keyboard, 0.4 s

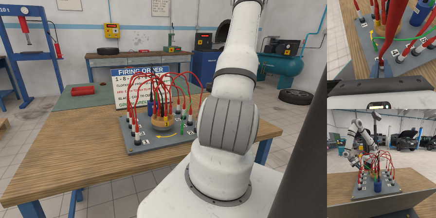R 179 380 750, -67 75 -1, -1 0 100, 13. Base. Camera 475, 0 40 91, 100 0 0

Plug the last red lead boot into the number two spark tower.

> d1 z15
